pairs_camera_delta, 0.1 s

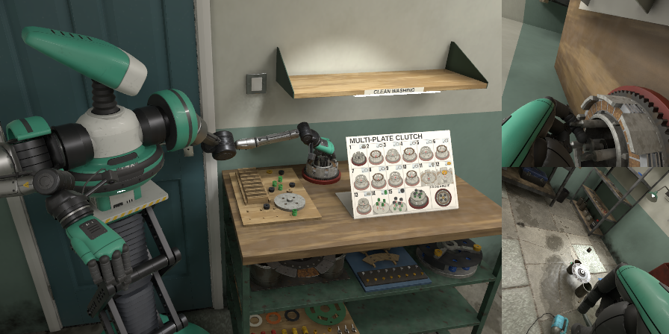R -251 218 740, 10 93 36, 80 14 -58, 5, tips 15 32 125, 16 61 126, 7 43 74, -10 40 66, -21 39 59. L 313 -30 1702, -3 51 86, -100 3 -5, 6, tips 18 -32 106, 18 -61 108, 6 -44 64, -10 -42 58, -22 -41 52. Base. Camera 801, 0 -90 -44

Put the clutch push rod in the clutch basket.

R: position x=+0 y=+0 z=+0 grip=+1 thumb thumb_x=+0 thumb_y=+0 thumb_z=+0 index index_x=+1 index_y=+0 index_z=+0 middle middle_x=+0 middle_y=+0 middle_z=+0 ring ring_x=+0 ring_y=+0 ring_z=+0 little little_x=+0 little_y=+0 little_z=+0 | L: position x=+0 y=-2 z=+1 rotation rx=+0.1 ry=+0.7 rz=-1.5 grip=-6 thumb thumb_x=-1 thumb_y=-1 thumb_z=-1 index index_x=+1 index_y=+5 index_z=-2 middle middle_x=+0 middle_y=+0 middle_z=+0 ring ring_x=+0 ring_y=+0 ring_z=+0 little little_x=+0 little_y=+0 little_z=+0 | base forward=+0 left=+0 turn_left=+0.0
